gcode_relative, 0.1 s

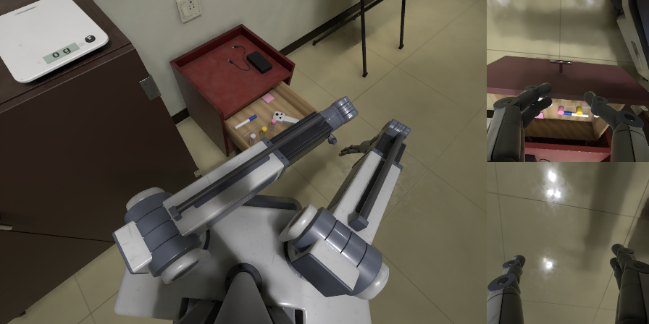R 446 -468 63, 0 1 -100, 55 84 1, 126, tips 0 -75 146, 12 74 147, -12 74 147. L 486 -202 173, 22 21 -95, -73 68 -2, 48, tips 0 33 145, 12 -32 146, -12 -32 147. Camera 21 4 894, 41 4 -91, 9 -100 0

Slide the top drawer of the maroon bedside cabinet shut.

T2 G91 G1 X-2.5 Y0.1 Z-17.0 A0.1 B0.0 C-0.4 S48.1
